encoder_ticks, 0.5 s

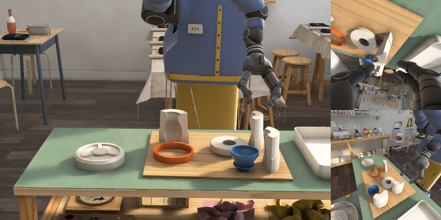R joints 128 -11 -116 123 -64 -22 109, 629 221 172, 66 13 -74, -34 93 -14, 58, tips 0 -41 176, 15 39 178, -15 39 178. Torso joints 655. Camera 2259 97 664, -94 -12 -32, -13 99 1
3504,1927,724,3445,1315,1801,3290,58,0,-41,176,15,39,178,-15,39,178,655

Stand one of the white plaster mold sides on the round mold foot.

3493,1951,704,3426,1332,1791,3248,58,0,-41,176,15,39,178,-15,39,178,655
